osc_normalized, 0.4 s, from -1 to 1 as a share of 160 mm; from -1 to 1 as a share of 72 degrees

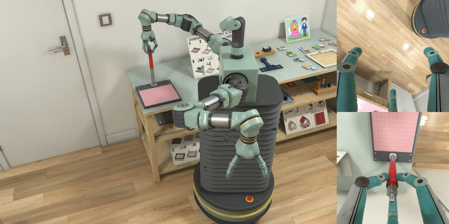R 544 -430 286, 0 0 -100, 99 -12 0, 21, tips 0 -19 147, 15 9 147, -16 10 147. L 49 608 253, 0 0 -100, 0 -100 0, 142, tips 0 82 147, 71 -41 147, -71 -41 147. Base. Camera 239 1524 1216, 9 -80 -59, -100 -6 -7

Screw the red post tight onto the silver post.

[-0.001, 0.001, -0.002, 0.000, 0.001, 0.313, 0.61, 0.000, -0.022, 0.001, 0.021, 0.008, 0.001, -0.027, 0.010, -0.001, 0.000, 0.000, 0.000, 0.000, 0.000, 0.000, -1.00, 0.000, 0.000, 0.000, 0.000, 0.000, 0.000, 0.000, 0.000, 0.000, 0.000, 0.000, 0.000]
